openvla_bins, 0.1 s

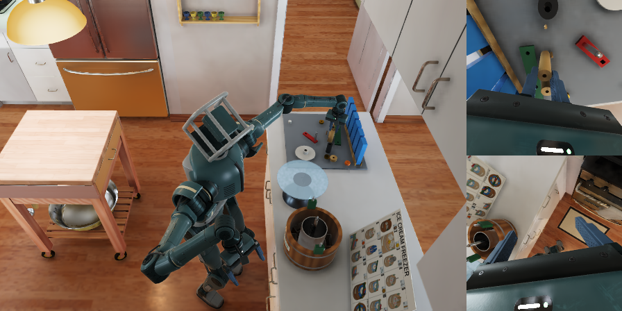R 51 379 1199, 37 77 52, -74 58 -34, 110. L 576 -150 2058, 4 64 77, -87 -36 34, 23. Base. Camera 1507, 0 -68 -73

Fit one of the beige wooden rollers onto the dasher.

128 128 128 128 128 128 255 128 126 126 128 128 128 44 128 128 128
